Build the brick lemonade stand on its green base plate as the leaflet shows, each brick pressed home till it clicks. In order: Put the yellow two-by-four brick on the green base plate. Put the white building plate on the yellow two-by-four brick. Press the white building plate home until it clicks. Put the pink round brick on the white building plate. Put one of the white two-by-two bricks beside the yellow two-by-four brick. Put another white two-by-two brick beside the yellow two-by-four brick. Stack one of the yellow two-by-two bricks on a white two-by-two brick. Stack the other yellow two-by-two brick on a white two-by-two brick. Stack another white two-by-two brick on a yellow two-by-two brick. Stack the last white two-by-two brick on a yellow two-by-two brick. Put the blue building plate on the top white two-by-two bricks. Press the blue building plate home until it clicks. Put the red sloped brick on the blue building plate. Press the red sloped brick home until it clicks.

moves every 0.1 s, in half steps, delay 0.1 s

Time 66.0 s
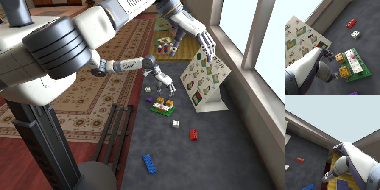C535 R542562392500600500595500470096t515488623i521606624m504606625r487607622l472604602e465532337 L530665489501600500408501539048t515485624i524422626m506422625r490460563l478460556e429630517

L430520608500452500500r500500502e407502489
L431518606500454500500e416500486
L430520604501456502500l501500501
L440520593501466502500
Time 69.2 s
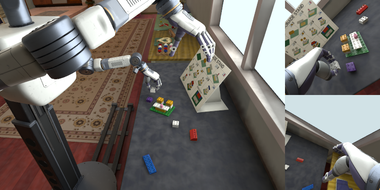C535 R542562392500600500595500470096t515488623i521606624m504606625r487607622l472604602e465532337 L514667507500600500402500521025t515474624i523434625m506434625r490460559l479460554e412627520

L541488414497542499500r499499498l500499498
L530504437497526499500
L517514463498512501500
L508516483
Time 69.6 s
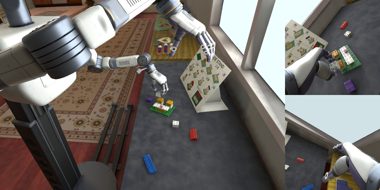C535 R542562392500600500595500470096t515488623i521606624m504606625r487607622l472604602e465532337 L524664488500600499414500552025t515474624i523434625m506434625r490458556l478458551e425626522

hold
L500504500499500498500
hold
hold
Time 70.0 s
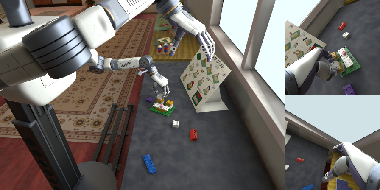C535 R542562392500600500595500470096t515488623i521606624m504606625r487607622l472604602e465532337 L525666486500600499415500553025t515474624i523434625m506434625r490458556l478458551e427627521

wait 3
L499502498
L499506498498498501500
L500508500
hold
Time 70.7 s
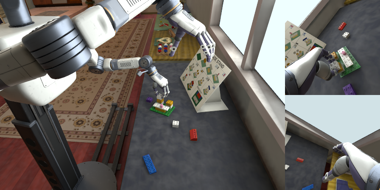C535 R542562392500600500595500470096t515488623i521606624m504606625r487607622l472604602e465532337 L524666485500600498415501553025t515474624i523434625m506434625r490458556l478458551e427627521

L500504500
hold
hold
L500504500
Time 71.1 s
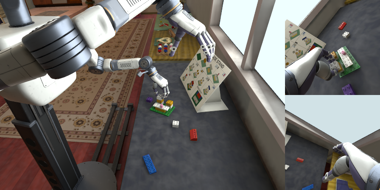C535 R542562392500600500595500470096t515488623i521606624m504606625r487607622l472604602e465532337 L524667485500600498415501553025t515474624i523434625m506434625r490458556l478458551e426627520

L500508500
L500512500
L500516500
L500518500
L500518500
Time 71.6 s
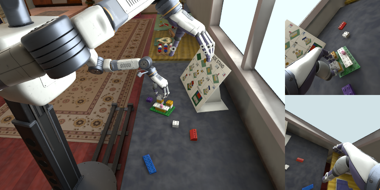C535 R542562392500600500595500470096t515488623i521606624m504606625r487607622l472604602e465532337 L524668485500600498415501553025t515474624i523434625m506434625r490458556l478458551e426627520

hold
hold
L500506500t501483495i499509497m500508497r500499500
L500500500t500501500i500501500m500501500r500500499
L500500500t500502500i500498500m500498500r500501500
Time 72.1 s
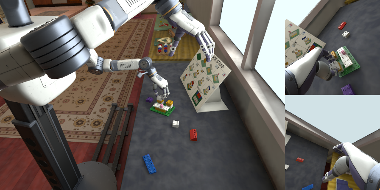C535 R542562392500600500595500470096t515488623i521606624m504606625r487607622l472604602e465532337 L524668485500600498415501553026t515475624i523434625m506434625r490458556l478458551e426627520

L500496500t500504500i500496500m500496500r500501500
L501478494500504500500t500509500i500489500m500489500r500501502l500501501
L506458482500512500500t500509500i500489500m500489500r500499504l501502505
L518456456500530500500t500505500i500493500m500493500r500501505l500501504
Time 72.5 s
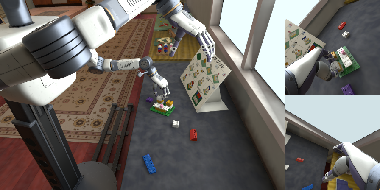C535 R542562392500600500595500470096t515488623i521606624m504606625r487607622l472604602e465532337 L524667485499600498415501553036t515480624i523429625m506429625r490459556l478458551e427627521

L527470429502550499500l501502504
L532494419502560499500t500499500r500501506l500501504e588492486
L531510420500562500500l501501504e586496473
L529518426500562500500e583498463
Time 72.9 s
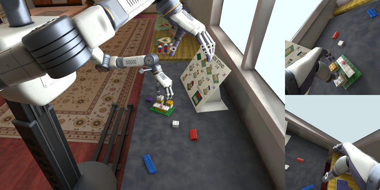C535 R542562392500600500595500470096t515488623i521606624m504606625r487607622l472604602e465532337 L529661474500600499434500575048t515485624i523422626m506422625r490460562l478461556e439624521

L527518429500562500500e582498457
L525520430499562498500r500500501l500500501
L526520428499564498500
L528522424499564498500
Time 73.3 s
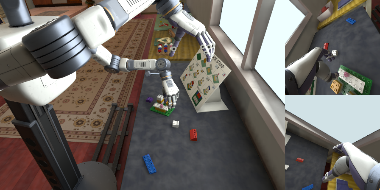C535 R542562392500600500595500470096t515488623i521606624m504606625r487607622l472604602e465532337 L534665459499600500470500596047t515484624i523422626m506422625r490460566l479461559e456624513

L529522421500562500500
L527524425500552500500
L525524433501542497500
L517524452501526497500
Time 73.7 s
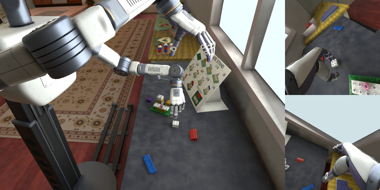C535 R542562392500600500595500470096t515488623i521606624m504606625r487607622l472604602e465532337 L540669445499600500511500599047t515484624i523422625m506422625r490460566l478461560e472622499

L511520472499514498500
L504514488
hold
hold
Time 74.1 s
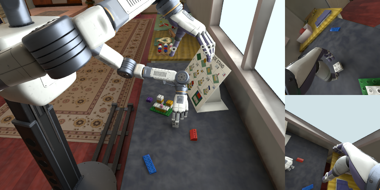C535 R542562392500600500595500470096t515488623i521606624m504606625r487607622l472604602e465532337 L542673438500600499524500597047t515484624i523422626m506422625r490460566l478461560e477621491

hold
hold
L499514503t500495500i501505500m500505500
L499528503
L498532504i500505500
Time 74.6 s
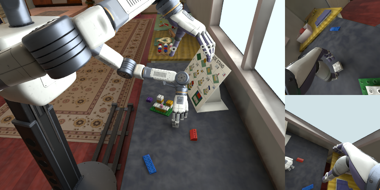C535 R542562392500600500595500470096t515488623i521606624m504606625r487607622l472604602e465532337 L542675438500600499524500597043t515482624i524424626m506424625r490460566l478461560e477621491

L498526501t500496500i500506500m500504500
L500516500i500505500m501504500
Lt500496500i500506500m501504500
Lt500496500i500506500m500504500
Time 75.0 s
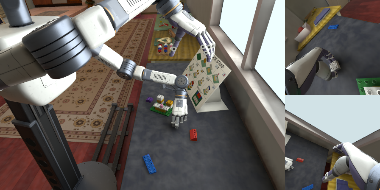C535 R542562392500600500595500470096t515488623i521606624m504606625r487607622l472604602e465532337 L542679438500600499523501597032t515478624i524431626m506429625r490460566l478461560e477622490

Lt500496500i500506500m500504500
Lt500501500i500500499m500504500
Lm500502500
Lt501486497i499508498m500504498r500500499l501500499
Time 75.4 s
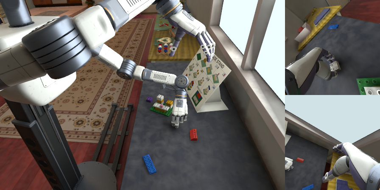C535 R542562392500600500595500470096t515488623i521606624m504606625r487607622l472604602e465532337 L542679438500600499524501597030t515478625i524434625m507433625r490460566l478461560e477621489

L499492506t503472492i498515496m499509496r500500497l501500497
L498476513t504464487i497519495m499514494
L497460533500506500500i497519494r500500497l501500497
L494452562501514502500m499515494r500500497l501499497
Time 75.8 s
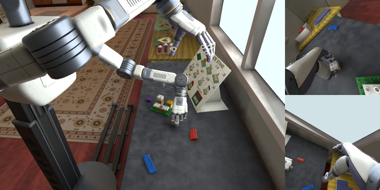C535 R542562392500600500595500470096t515488623i521606624m504606625r487607622l472604602e465532337 L542676440501600499524500597026t514475624i524435626m506434625r490460563l479461557e476621491

L489452589501522502500t504467488
L489456601498526501500r500500497l500500498
L487464602498528501500r500500497l500500498
L488466603499528503500
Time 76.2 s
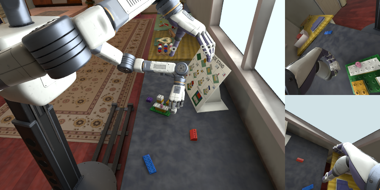C535 R542562392500600500595500470096t515488623i521606624m504606625r487607622l472604602e465532337 L540668454500600500536500593025t514475624i524435626m506434625r490460561l479460554e476617500

L489476596499524503500
L491490581501518502500i497519493r500499498l500499499
L493504558501512502500
L495514534
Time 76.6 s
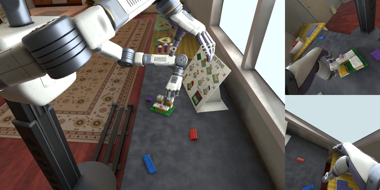C535 R542562392500600500595500470096t515488623i521606624m504606625r487607622l472604602e465532337 L538664474499600499551501586025t514475624i523435626m506434625r490460558l479460552e476612508

L499516514m500514494r499499499l500499499
L499510503
hold
Lr500498499
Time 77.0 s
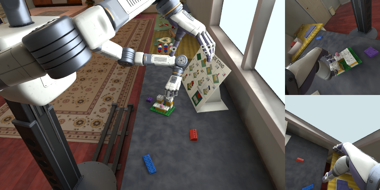C535 R542562392500600500595500470096t515488623i521606624m504606625r487607622l472604602e465532337 L538666477499600499552501585025t514475624i523435626m506434625r490459557l478459551e476611509

hold
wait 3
L502502499502498503500
L502504499505496509500
L502504499
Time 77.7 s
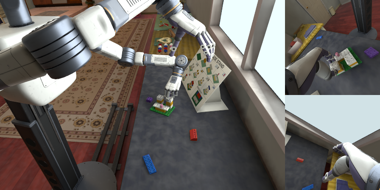C535 R542562392500600500595500470096t515488623i521606624m504606625r487607622l472604602e465532337 L538666477497600500552501586025t514475624i523435626m506434625r490457556l478459551e476611509

L501504502
L501506502
hold
L500504500
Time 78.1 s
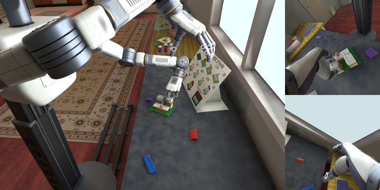C535 R542562392500600500595500470096t515488623i521606624m504606625r487607622l472604602e465532337 L538667477495600502551501586025t514475624i523435626m506434625r490457556l478459551e478611507

hold
hold
L499504498
L500508500
L500512500
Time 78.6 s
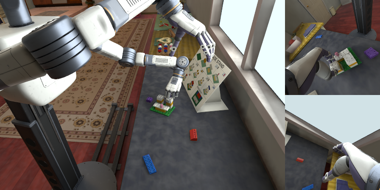C535 R542562392500600500595500470096t515488623i521606624m504606625r487607622l472604602e465532337 L538667477495600502551501586025t514475624i523435626m506434625r490457556l478459551e478611507

L500516500m500513495
L500520500
hold
hold
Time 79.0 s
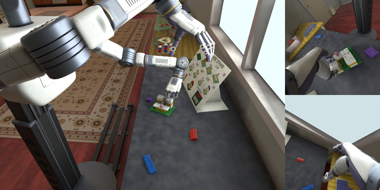C535 R542562392500600500595500470096t515488623i521606624m504606625r487607622l472604602e465532337 L538668477495600501551501586025t514475624i523435626m507434624r490457556l478459551e478611507

hold
L500508500t502482495i499510497m499507498
L500502500t501500500i500501500m500501500
L498500501t500502500i500498500m500498500
L498500501t500504500i500496500m500496500
L498490501t500507500i500490500m500491500r500501502l500501502
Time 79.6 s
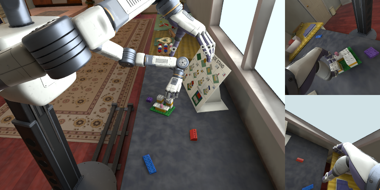C535 R542562392500600500595500470096t515488623i521606624m504606625r487607622l472604602e465532337 L538668477495600502551501586029t515477624i524434626m507433625r490457556l478459551e478611507

L500480500i500490500m500491501r500503503l500501504
L500470500t500503500i500494500m500495501r500501505l500501503
L502470499t500499500m500499500r500501503l501501505
L500478500i500501500r500500502l501501504
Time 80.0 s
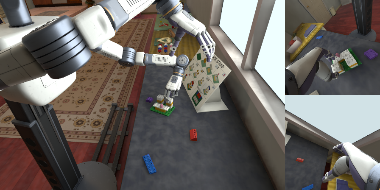C535 R542562392500600500595500470096t515488623i521606624m504606625r487607622l472604602e465532337 L538664477495600502551501586044t514483624i524424626m507424626r490459560l478460555e477611508

Lr500500502l501501504
Lr500500502
Lr500500502
Lr500500502
Lt500501500i500499500m500501500
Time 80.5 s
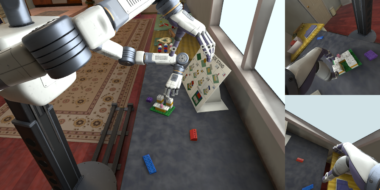C535 R542562392500600500595500470096t515488623i521606624m504606625r487607622l472604602e465532337 L538662477495600502551501586042t515482624i523425626m507425625r490459563l479461559e477610509

Lt500507501i498491501m499509497
Lt500518501i495480501m498524479r500500501
Lt500525499i493474498m499530459
Lt501523498i494479497m501521459r500500502
Lm501507475
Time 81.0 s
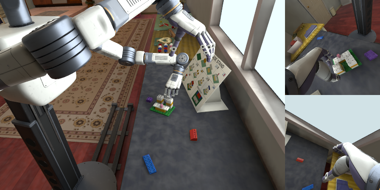C535 R542562392500600500595500470096t515488623i521606624m504606625r487607622l472604602e465532337 L538662477495600502551501586052t514493626i520410627m504443612r490459565l479461559e477610509

Lm501502491
Lm500500495
Lm500500495
hold
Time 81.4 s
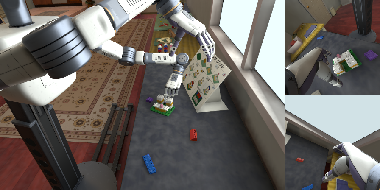C535 R542562392500600500595500470096t515488623i521606624m504606625r487607622l472604602e465532337 L538662477495600502551501586071t515512623i516394624m506457578r490459566l479461559e477610509

L500498496t499489501i499512502
L495492480500502500500t499484500i499517498
L487486456500506500500t500486499i500516497
L474494420500514500500t500489493i500513488
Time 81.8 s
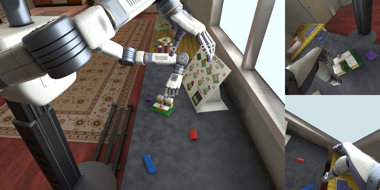C535 R542562392500600500595500470096t515488623i521606624m504606625r487607622l472604602e465532337 L537662476495600502551501586056t515502624i515406625m506457574r490459566l479461559e477611509

L464506391499518498500t501488486i501512485
L459516375499522498500t501490485i501510488
L459518372499524498500t500495491i501502494
L459520372499528498500t500496495i500501498
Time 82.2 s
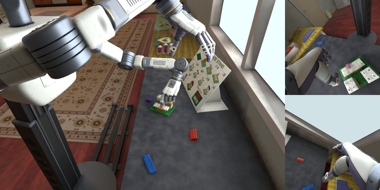C535 R542562392500600500595500470096t515488623i521606624m504606625r487607622l472604602e465532337 L531662457496600502560501580031t516486612i516423609m506457574r490459566l479461559e477615503

L458520374499528498500t500493497i501505498m500500499r500500499l500500499
L456520372499530498500t500497498i500501499m501500500r500501500l500500501
L458520374497530499500t501493498i501508498m500500499r500500499l500500499
L459520372496530498500t500502500i499498501m500500501r500500501l500500501
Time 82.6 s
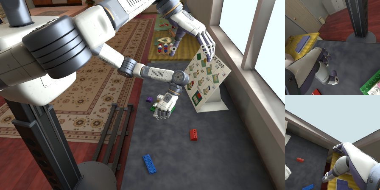C535 R542562392500600500595500470096t515488623i521606624m504606625r487607622l472604602e465532337 L523666432497600502574500567023t516480606i517427607m506457574r490459566l479461559e479620489

L460520374496530498500
L459520372497530499500
L458520374499528498500i500498500e522480409
L459520375499524498500e527468413
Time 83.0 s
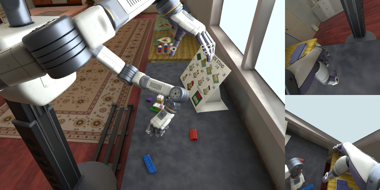C535 R542562392500600500595500470096t515488623i521606624m504606625r487607622l472604602e465532337 L516670410499600501585501552025t516481606i516425608m506457574r490460566l478461560e481621470

L461522383499522498500e516470408
L466528399497518499500e500480404
L473532422497512499500
L485530453497506499500
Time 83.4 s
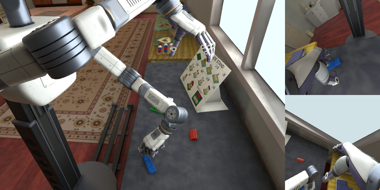C535 R542562392500600500595500470096t515488623i521606624m504606625r487607622l472604602e465532337 L507675384500600501593500536026t516482606i516424608m506457574r490459567l478461560e484616452

L493526476
L499514494
hold
hold
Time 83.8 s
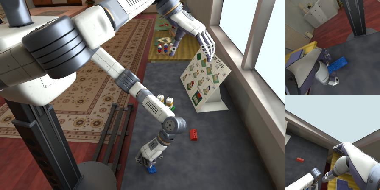C535 R542562392500600500595500470096t515488623i521606624m504606625r487607622l472604602e465532337 L505680377500600500594500533026t516482606i516424608m506457574r490459567l478461560e482615444

L500500500
hold
hold
L500502500500502500500
L499514498
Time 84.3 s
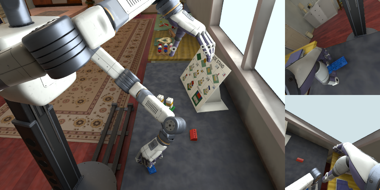C535 R542562392500600500595500470096t515488623i521606624m504606625r487607622l472604602e465532337 L505680377500600500594500533026t516482606i516424608m506457574r490459567l478461560e482615444

L496524498
L496528498e501492490
L499524498e505490492
L503516501e507490496
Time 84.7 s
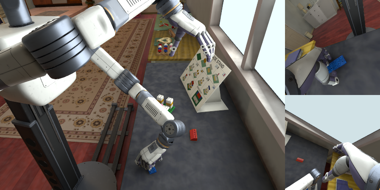C535 R542562392500600500595500470096t515488623i521606624m504606625r487607622l472604602e465532337 L505684377500600500595500532026t516482606i516424608m506457574r490459567l478461560e482614442

L500510500e503496498
hold
L500502500
hold
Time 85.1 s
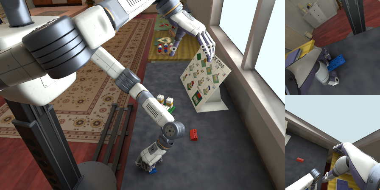C535 R542562392500600500595500470096t515488623i521606624m504606625r487607622l472604602e465532337 L505686377500600500595500532026t516482606i516424607m506457574r490459567l478461560e483613441

hold
Lt501495500i500505500
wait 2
L500502500i500504501
Li500504501
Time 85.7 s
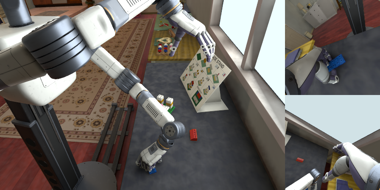C535 R542562392500600500595500470096t515488623i521606624m504606625r487607622l472604602e465532337 L505686377500600500595500532019t517477606i517430607m506457574r490459567l478461560e483613441

Lt499504500i500505500
L501504502i500505500
Li501505500
Li500504500
L501502502i500504500
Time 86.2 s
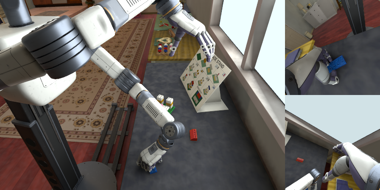C535 R542562392500600500595500470096t515488623i521606624m504606625r487607622l472604602e465532337 L505686377500600500595500532019t516480606i518435607m506457574r490459567l478461560e483613441

Lt500499500i500501500r500500499
Lt500496499i500502499m500500498r500500498l501500498
Lt501495499i501503499m500500497r500500497
Lm500500497r500500497l501499497
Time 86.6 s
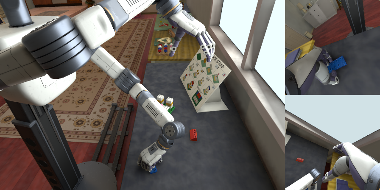C535 R542562392500600500595500470096t515488623i521606624m504606625r487607622l472604602e465532337 L505686377500600500595500532018t516480606i518437607m506457574r490459566l479461560e483613441

Lt501496499i501505498m500500497r500500497
Li500505498m500500497r500500497l501500497
Lt500497499m500500497r500500497l500500498
hold
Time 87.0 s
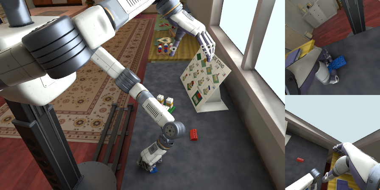C535 R542562392500600500595500470096t515488623i521606624m504606625r487607622l472604602e465532337 L505686377500600500595500532017t517478607i518435608m506457570r490459562l479460556e483613441

Li501506498m500500497r500500497l500500498
L500500500
L500494500m500500497r500499497l500499498
L499488503
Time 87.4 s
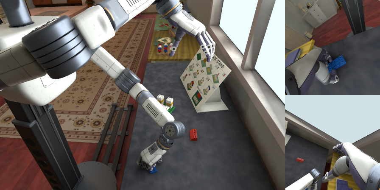C535 R542562392500600500595500470096t515488623i521606624m504606625r487607622l472604602e465532337 L505686377500600500595500532016t517477607i517435608m506457566r490460559l479460553e483613441

L504478518500498500500m500499497l500499498
L509474541500496500500r499499499
L520472579502490499500
L528474610502482499500
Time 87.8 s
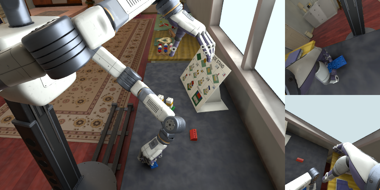C535 R542562392500600500595500470096t515488623i521606624m504606625r487607622l472604602e465532337 L506681382500600500594500534017t517477607i517435608m506456563r490458557l478459551e484614448

L534474627502478499500r500499499l500499499
L534476632504476500500
L533476630504474500500
L533478630504470500500e489488619
